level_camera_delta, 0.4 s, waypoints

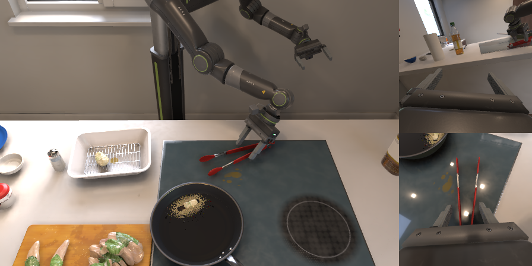R 162 809 724, -49 82 -29, -51 0 86, 65. L 516 768 1199, 16 7 -98, -94 30 -14, 110. Camera 844, 0 71 70, 100 0 0

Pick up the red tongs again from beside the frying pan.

R498501499501500498500 L500500500500500500500
